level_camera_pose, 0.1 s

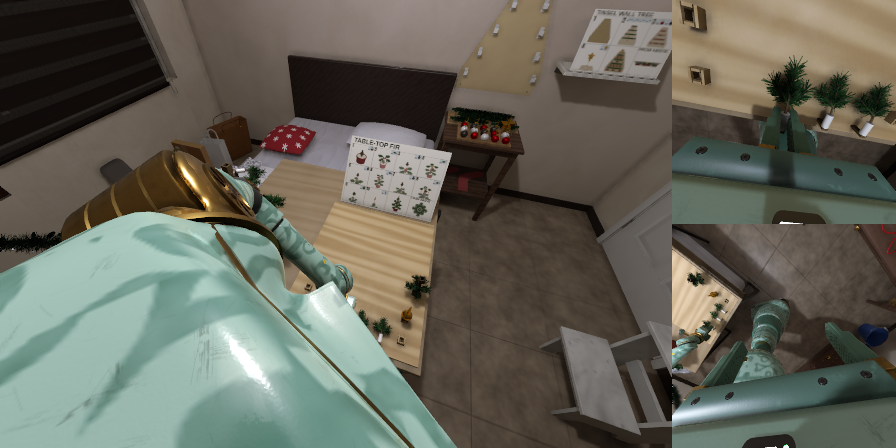R 398 170 -96, 0 100 0, 56 0 -83, 110. L -2 750 288, 1 100 -1, 94 -1 -33, 10. Base. Head 56 49. Camera 819, 0 75 66, 100 0 0
R599542226500600500556500417110 L499688322501600499594499467010 B500500500 E500500

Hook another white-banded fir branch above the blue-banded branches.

L497674324501600499594499467000
